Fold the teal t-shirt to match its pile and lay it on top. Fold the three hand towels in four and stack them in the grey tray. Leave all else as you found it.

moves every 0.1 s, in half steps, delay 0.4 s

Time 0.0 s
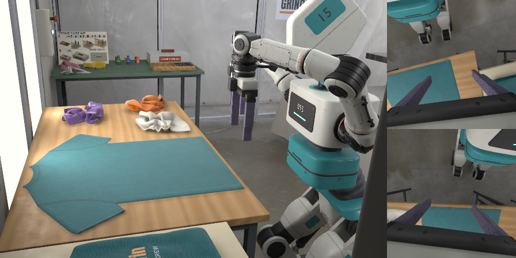C520 R546608606500600500515500401128e567553677 L538601523500600500515500401128e593546472

hold
R478490507499500504500 L488492482499500504500
R442474519498500511500 L472480455498498511500
R420466527498500513500 L461472439497496515500
R417464529497500515500e502500504 L457470434497496515500
R417462529499500516500e503498502 L457470434496496514500
R415460531498500518500e499500497 L456470436495496516500
R415462528498500518500e498500496 L456470436496496517500
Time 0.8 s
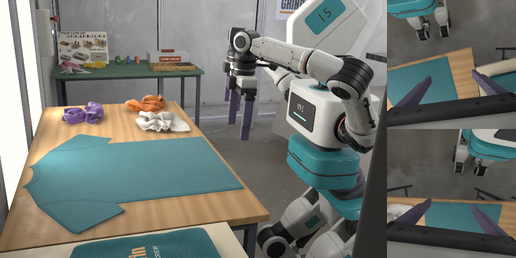C520 R536603610494600499515500401128e567555678 L533598515493600499517500401128e595547469

R415462528499500516500e495498492 L457468434496496517500
R417462529499500516500e492496490 L457470434496496517500
R417462529498502518500e492498490 L456470436495496516500
R417462529498502518500e492498487 L458470437495496516500
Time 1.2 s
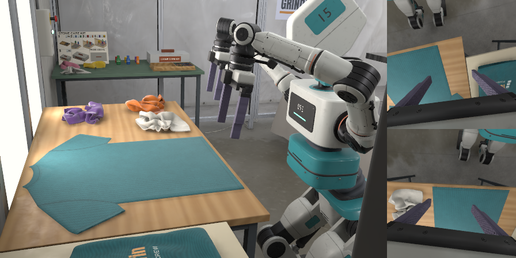C520 R517594616482598496516499401128e567555678 L523591500482598496520500402128e597549466

R417462529499500516500e489496483 L458470437496496517500
R415462528499500516500e487496480 L457470434497496515500
R416462526498500518500e486496477 L457470434497496515500
R438472522498500513500 L468478453497496512500
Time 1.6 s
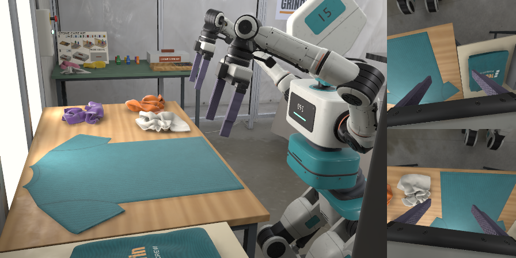C520 R499586622471596495515499401128e565554675 L514584486471595493523499403128e598549465

R473488509500500507500 L486488481
R494496501
hold
hold
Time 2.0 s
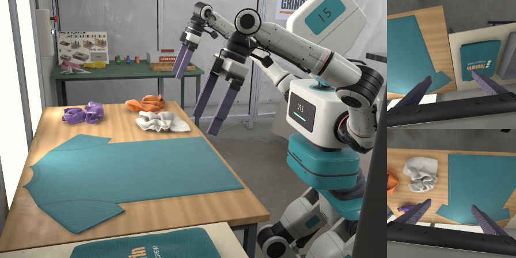C520 R482578628461592494516500401128e562553670 L506578473461592491525501403128e597550464

B500500497
B500500488
B500500476
R501502503 B500500465
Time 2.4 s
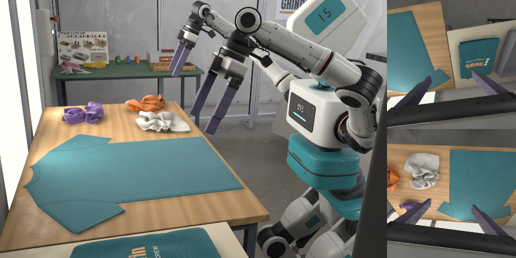C520 R481578628460591494516500401128e562553670 L505578472461591490526500403128e597550465

R502502504 B500500455
L499500502 B500500445
B500500437
R501500503 L499500504 B500500432
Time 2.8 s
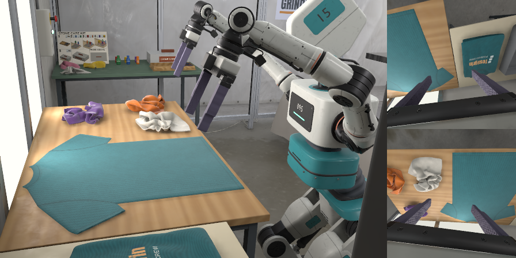C520 R485578638460591497509500400128e568553675 L499578481460591493519500402128e590550467

B500500427
R500500500500502500500 B500500424
R500500500 B500500423
B500500424
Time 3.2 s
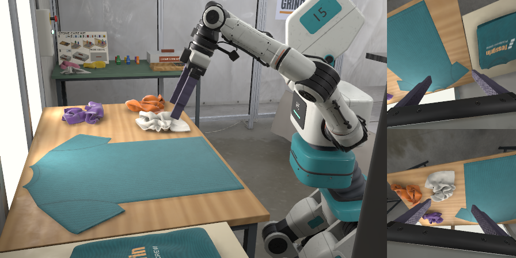C520 R497578662460591503493500400128e582553683 L485578504460591499503500400128e576550474

B500500427
B500500432
B500500439
B500500446
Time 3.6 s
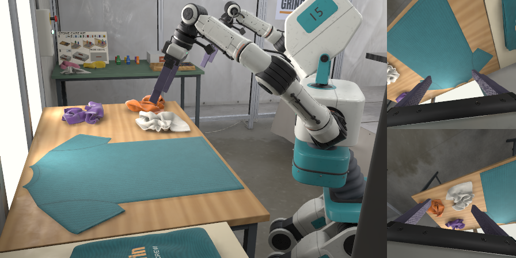C520 R521578691461591513469500405128e608553692 L473578541461592508480500402128e554550491

L499500497 B500500455
R498500499 B500500465
B500500477
R497500498 L499500497 B500500489
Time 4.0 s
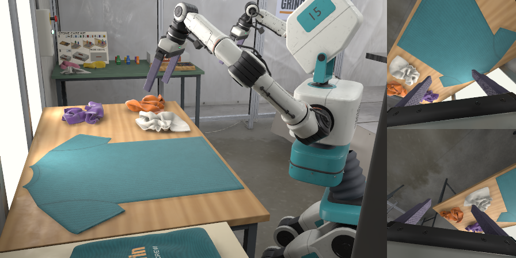C520 R546578712465591520451500413128e633553695 L469578574463592516461500408128e538550510

R497500498500498500500 B505500497
L499500497 B517500500
B532500501
B545500501
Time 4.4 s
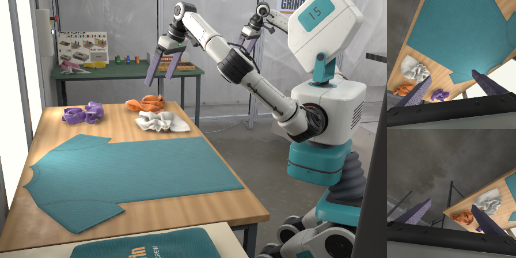C520 R560578720467591523443500418128e646553695 L470578590465591519452500412128e531550521

B552500500
B553500500
B548500500
B538500500
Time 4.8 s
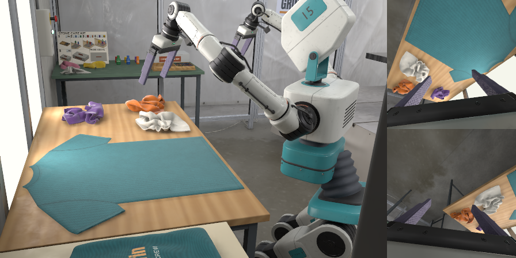C520 R551578725466591523443500418128e641553699 L462578595464591520452500412128e525550524

B523500500
B508500501
B501500507
B501500517
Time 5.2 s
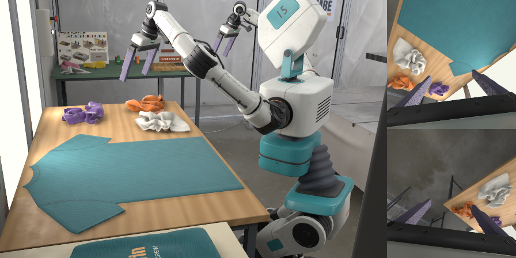C520 R533578738467591523443500418128e622553712 L443578608465592519452500412128e506550537

B505500528
R496500499 L497502498 B508500538
R497500498 B510500548
L499500497 B511501556
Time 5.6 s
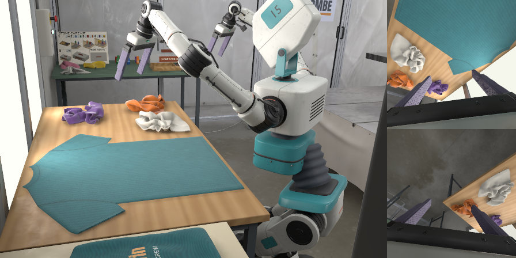C520 R526578738466591522445500416128e614553716 L440578606464591519454500411128e502550539

B513501563
B514501569
R498500499 B514501573
L501500498 B515501576
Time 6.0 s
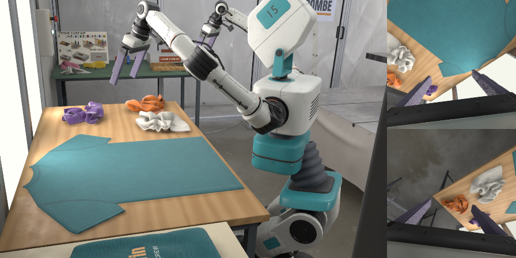C520 R503578727463591517458500409128e594553717 L436578584462591513467500406128e508550526

B515501578
B515501578
B515501577
B514501574
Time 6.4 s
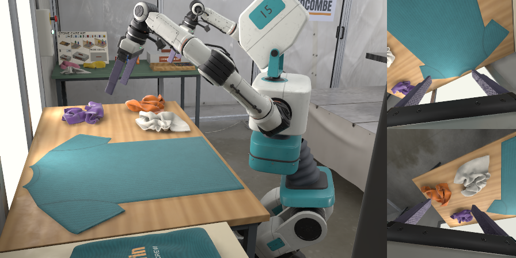C520 R475578708461591510476500403128e570553716 L437578555460591506486500401128e517550514

B513501569
B512501563
B511500556
B510500547
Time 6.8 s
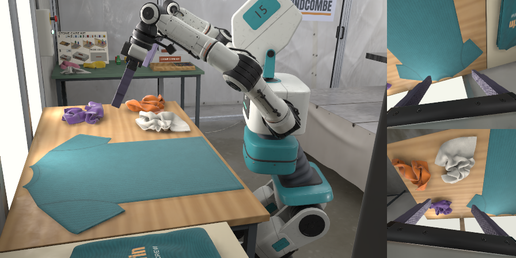C520 R446578677460591500500500400128e536553707 L446578519460591496510500400128e533550498

R501500503 L499500502 B508500538
R501500503 B505501529
L499500502 B503500519
hold
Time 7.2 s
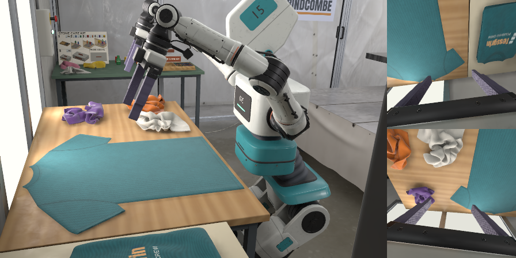C520 R430578648460591493518500402128e511553694 L459578493461591489528500404128e549550489

R499500504 L498500503
hold
hold
hold
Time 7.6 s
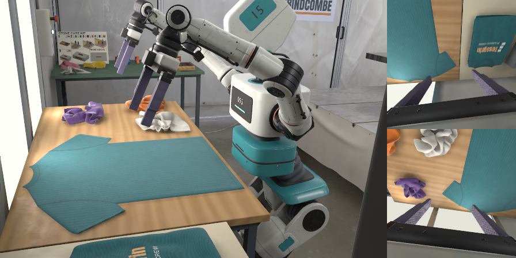C520 R424578636461591490526500403128e500553686 L465578483462591486536500407128e557550485

hold
R493506503494514498495 L513512532506492499495
R486510507489530495490 L526524562512484496490
R483514511487534494500 L530526575514480497500
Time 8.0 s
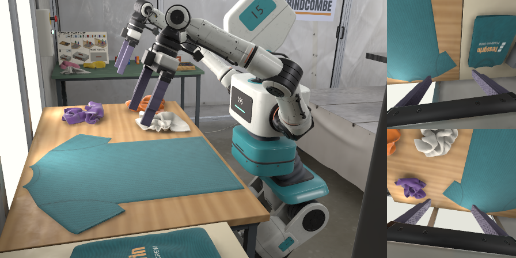C520 R424578637461591489526500403128e500553687 L465578484462591486535500406128e557550486

R486514507487534494486 L530526575514480497487
R484514506486534496500 L531528573514482497500
R484514506486534496495 L530528572514484497495e511492502
R485516509486534496500 L528526571513484494500
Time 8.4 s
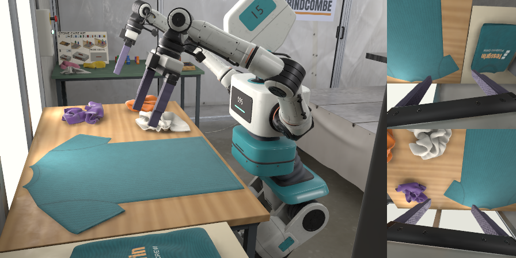C520 R422579638461592490511494401128e500554686 L468581493464593488543505410118e558550485

R486516507488534497496 L528526571512486496496
R484518506488534497500 L527528572512486496500
R485518505488534497495 L526526570512486496496
R484520506486534496500 L526526570512486496500
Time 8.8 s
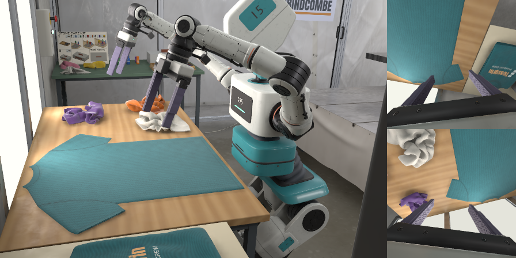C520 R419583639463592490482482403109e498555685 L475588511468594493557513419109e561549485

R484520506486534496496 L526526567511486498495e501488510
R485520505488534497500 L525526569511488498500e501486513
R485520505488534497496 L526528570511488498497
R486520503488534497500 L525528569509488497500
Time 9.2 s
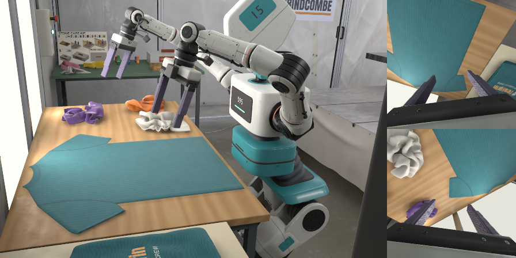C520 R416587641463592491460475412100e497556685 L480593524471596497564517425101e561548486

R487522501488534497497 L525526569509490497496
R488522500487534498500e498502499 L525526569509490497500
R488522497487534498496e498502499 L523528567511490498496
R489522495488534497500e495504497 L521526566511490498500
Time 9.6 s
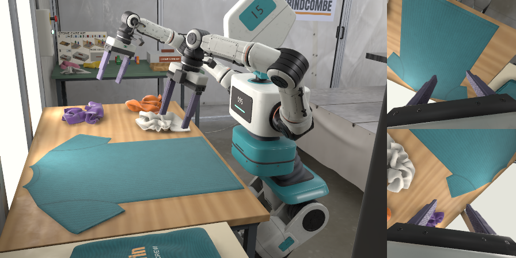C520 R412591642464593492437469429092e495558684 L486599539472596501572521434093e561545489

R487524494488534497497e493506493 L519526565509490497497
R484524495487534498500 L519526565509490497500
R484524492487534498496 L519524565509490497497e486486532
R485522490487534498500 L518524564510490495500e485484533
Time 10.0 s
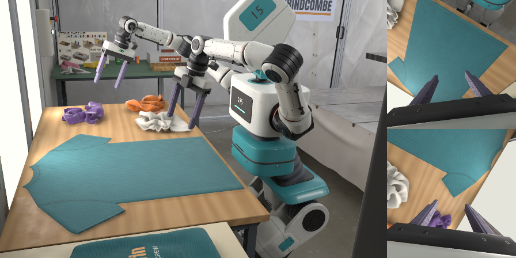C520 R409597641463593492419464454085e494559684 L492606556474596506578525443085e557542494

R484522492487534498497 L516526563510492495496
R481524492487534498500 L514526562509492497500
R480526490487534498497 L516526560509492497497
R480524490487534498500 L516524560509494497500
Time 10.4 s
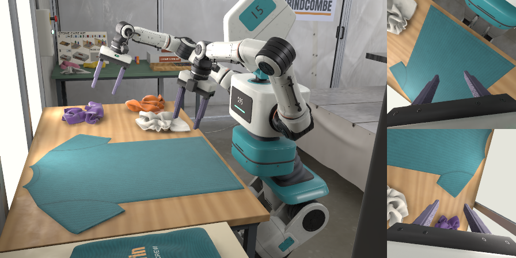C520 R406602639463593493409462481078e492561682 L496612571476597510583526451079e554539502

R478524490487534498497 L514524562509496497497
R478526490486534500500 L514524562512498496500e483496534
R477526492486534500497 L514524559512498496500
R477526492487534501500 L514522559510498495500
